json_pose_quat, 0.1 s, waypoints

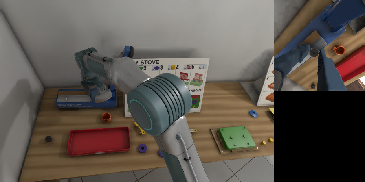R 674 -25 87, 0 0 -100, -100 5 0, 31. Base. Camera 219 172 752, 43 -46 -78, -65 -76 9
{"arm": {"position": [0.674, -0.025, 0.087], "rotation": [0.001, -0.690, 0.723, 0.001], "gripper": 0.031}, "base": [0.000, 0.000, 0.000]}

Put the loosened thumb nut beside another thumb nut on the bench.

{"arm": {"position": [0.682, -0.013, 0.087], "rotation": [0.002, -0.290, 0.957, 0.001]}, "base": [0.000, 0.001, 0.000]}
